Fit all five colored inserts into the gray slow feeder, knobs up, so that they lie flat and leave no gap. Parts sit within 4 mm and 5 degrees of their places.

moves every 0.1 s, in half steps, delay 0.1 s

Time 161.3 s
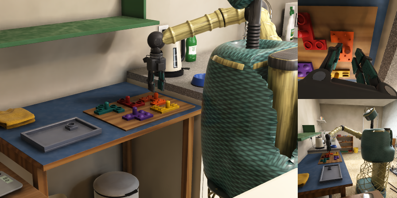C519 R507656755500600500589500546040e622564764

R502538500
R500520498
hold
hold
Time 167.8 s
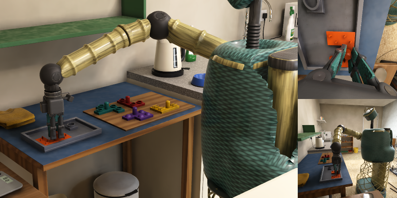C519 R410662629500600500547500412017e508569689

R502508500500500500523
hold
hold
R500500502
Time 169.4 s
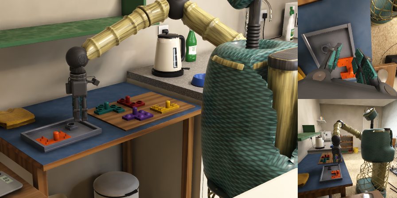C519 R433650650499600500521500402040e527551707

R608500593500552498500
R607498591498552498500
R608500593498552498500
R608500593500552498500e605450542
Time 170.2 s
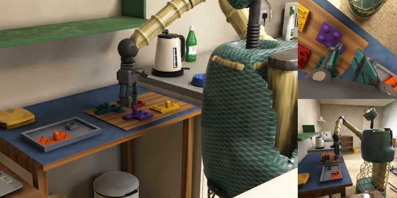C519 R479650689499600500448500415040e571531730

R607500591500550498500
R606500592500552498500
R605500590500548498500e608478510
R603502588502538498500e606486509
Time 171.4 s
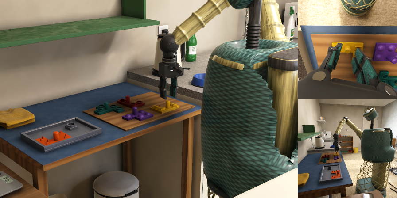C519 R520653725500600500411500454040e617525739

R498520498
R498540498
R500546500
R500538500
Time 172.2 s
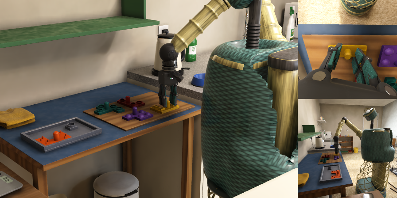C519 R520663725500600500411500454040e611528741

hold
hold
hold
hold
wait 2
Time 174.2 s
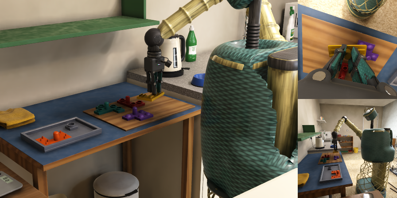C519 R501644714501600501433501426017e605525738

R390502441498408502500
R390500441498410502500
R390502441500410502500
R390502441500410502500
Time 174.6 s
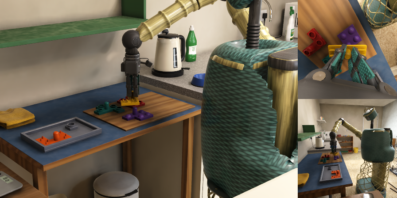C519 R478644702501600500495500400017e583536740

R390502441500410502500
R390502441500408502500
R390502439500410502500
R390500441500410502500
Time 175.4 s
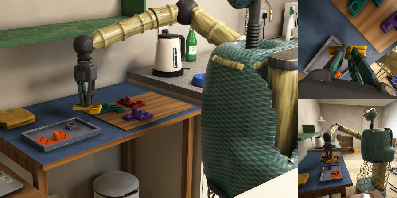C519 R431645676501600500596499473017e539561729

R390502441502412502500
R388506441500424502500
R392508444500440502500
R414514455502464502500
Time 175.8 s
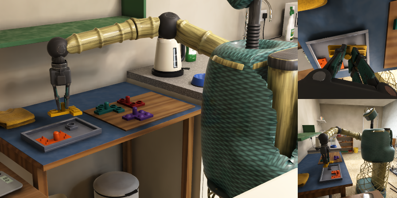C519 R407645663501600499594499533017e519573713

R442518470504484503500
R472514487
R492512499
R500506502500500502500
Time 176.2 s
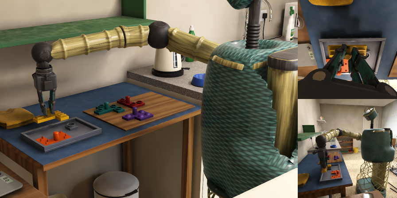C519 R397648658501600501590499544017e509581699

hold
hold
hold
R500522500
R500542502
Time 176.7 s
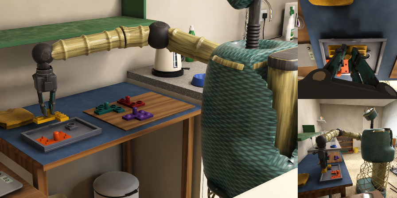C519 R397649658500600500590500544017e509581700

R500548500
R500536500
R502528498
R502522500
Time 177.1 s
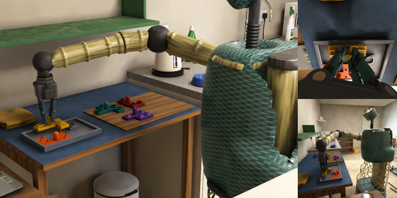C519 R396658658500600500590500544017e508586701

R500520500
R500518500
hold
hold
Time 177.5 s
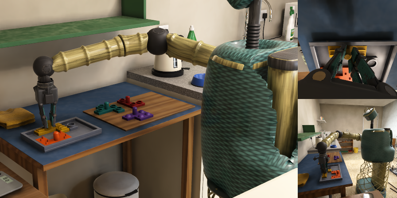C519 R396662658500600500590500544017e508588701

R502506500500500500523
hold
R500504500
hold
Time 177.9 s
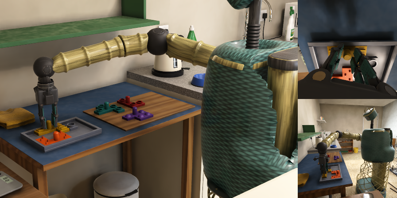C519 R397663658500600501590500544040e508589701

R500486498
R500462500e503472494
R507446507500502500500e510466504
R521446522500506500500e521462522
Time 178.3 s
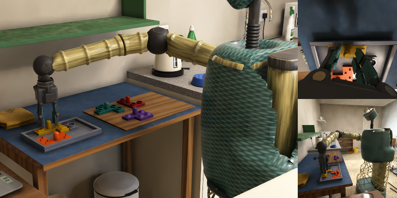C519 R396660658500600500590500544040e508586701

R543460546500522500500e538462551
R567474576500546500500e562456579
R586488593498568500500
R593494600498586500500
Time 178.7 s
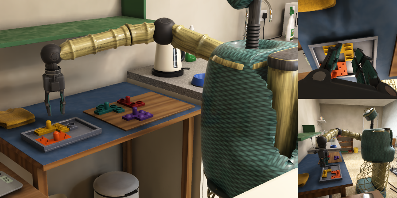C519 R405651667500600501596500528040e516577711

R595498601498594498500
R593500602500596498500
R595500603500594498500e593450566
R593498600498594500500e592450556
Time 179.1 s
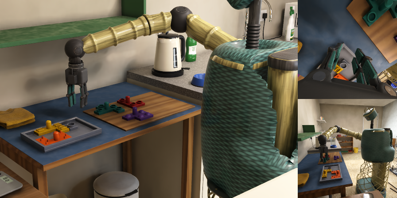C519 R425650689500600501593501463040e536568729

R593498600500594500500e597454552
R593500600500594498500e592460546
R593498600498594498500e591460539
R593498600500594498500
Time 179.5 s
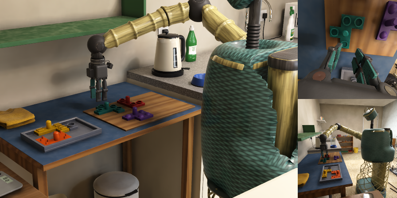C519 R445650710499600501547501412040e556558741

R591500600500588498500
R588502595500578500500
R575508585500560500500
R556512564500532498500
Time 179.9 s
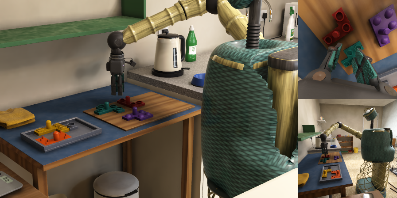C519 R464650732500600500484500401040e576551748

R532514538
R512512516500502498500
R502508502
hold
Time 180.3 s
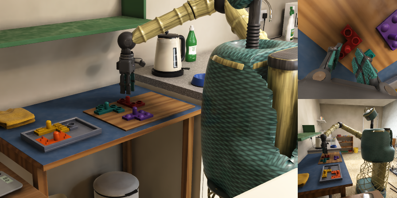C519 R472653741500600500469500405040e584551751

hold
hold
R500520498
R499540496
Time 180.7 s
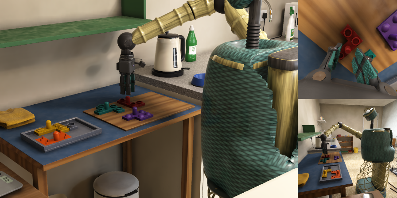C519 R472653741500600500469500405040e584551751

R499548496
R500538498
R502520498
hold
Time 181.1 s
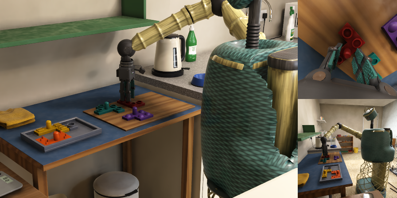C519 R472662741501600500470500405040e581555752

hold
R500500500502500500460
hold
R500500500500500500500
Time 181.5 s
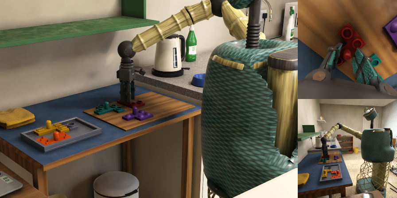C519 R472663741500600500470500405040e581555752

hold
hold
hold
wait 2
R500474498
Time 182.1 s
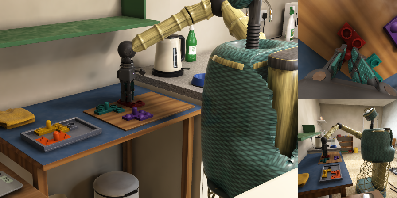C519 R472663741500600500470500405017e581555752

R499446496
R495426491500494500500
R491426482500484500500
R476442462500460500500
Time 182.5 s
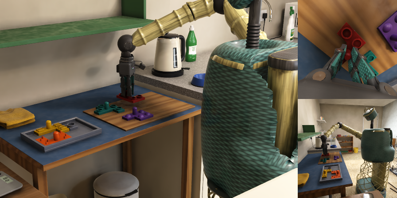C519 R472654740500600500471500404017e583551751

R461462443500434500500
R456482436500418498500
R456494436500412500500
R457498438498410500500
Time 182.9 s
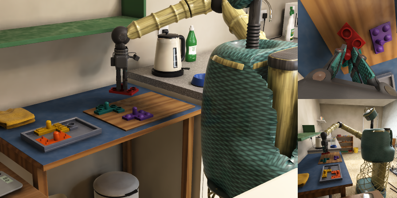C519 R465644729500600501515501401017e578551749

R455498438498410500500
R456500436500410500500
R456502436500408500500
R458500436500408500500
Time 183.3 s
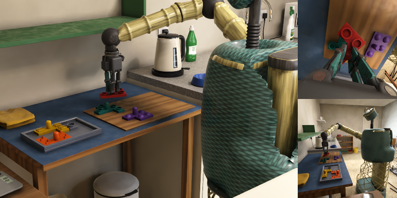C519 R456644716501600500573500432017e568557748

R456502436500408500500
R455500438500410502500
R456500436498410500500
R458500436500408500500
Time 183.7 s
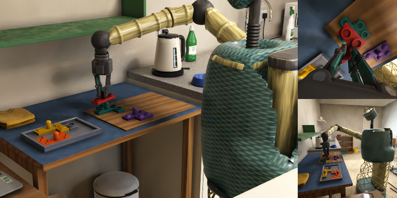C519 R446644702500600501600500494017e557564745

R456500436500408500500
R458500436500410500500
R456500436500408502500
R454504434500410502500
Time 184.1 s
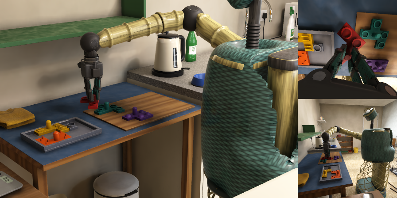C519 R437644689501600500582499558017e545570739

R452506433500418500500
R457512438500442500500
R467516452500468500500
R482514473
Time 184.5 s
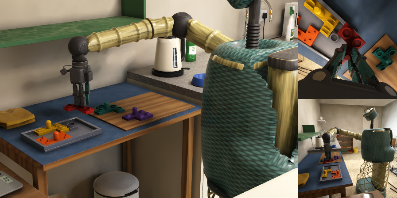C519 R427646675501600500537499593017e533576731

R495510491
R500504500500500502500
hold
hold
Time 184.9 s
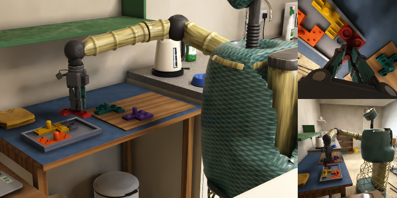C519 R425649671500600500532500595017e530578729

R502522500500502500500
R502544502500504500500
R500548502
R500538500e496510499
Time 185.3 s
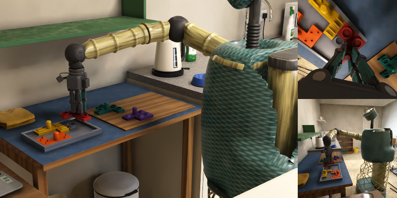C519 R425653672500600500533500594017e530581729

R502528498
R500520498
R500520500
R500518502
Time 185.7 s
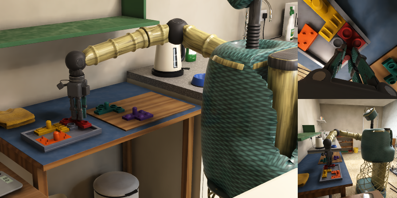C519 R425660672500600500533500594017e529583729

R502510500
hold
hold
hold
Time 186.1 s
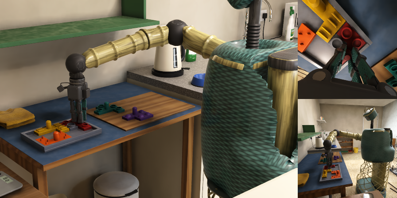C519 R425662672500600500533500594017e529584730

R500502500500500500523
hold
hold
hold
R500486500
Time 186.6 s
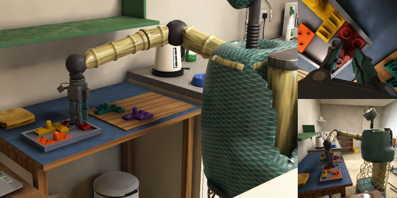C519 R425663672500600500533500594040e529584730

R500464500
R507448505
R522448512500502498500
R549460524500504498500
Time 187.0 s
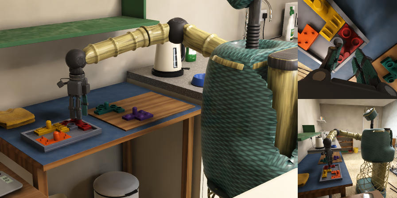C519 R426656672500600500533500594040e530581730

R578474541500508500500
R602486555500514500500
R615494564500516500500
R617498564498514500500
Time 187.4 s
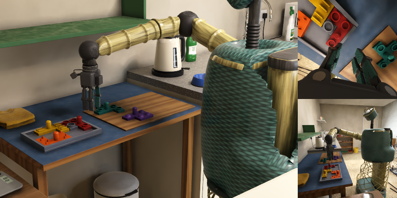C519 R441650680500600501539499592040e544575740

R618500562498514498500
R618502562498516498500
R612504559500514498500
R597510550500512498500
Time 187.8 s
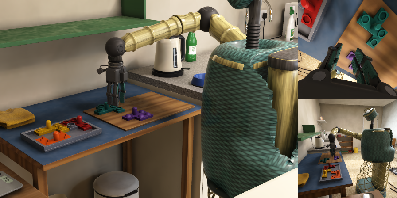C519 R466650694499600500549500587040e569572755

R571514536
R541516523
R517514509
R504508501
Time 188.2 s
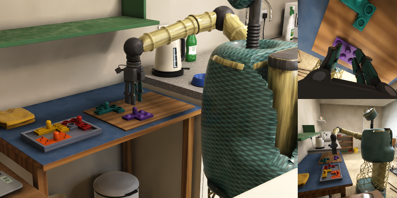C519 R482652702499600500554500584040e585573761

R500504500500502498500
R500500500
hold
hold
